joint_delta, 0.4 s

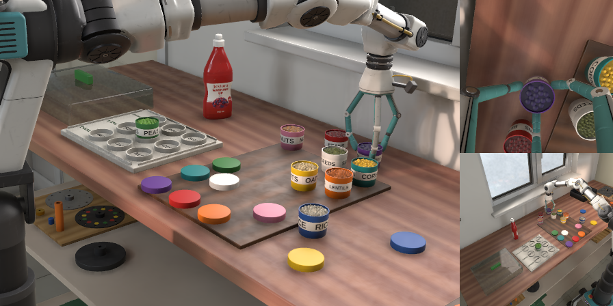R joints 47 104 -96 43 -45 67 19, 127 -898 974, 0 0 -100, 0 100 0, 56, tips 0 -33 200, 30 18 199, -31 18 199. Torso joints 457. Base. Camera -1166 133 1603, 83 -42 -37, -44 -90 2

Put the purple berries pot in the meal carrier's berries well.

R464545608553438539549483t500510498i488493497m512493497 B500500500
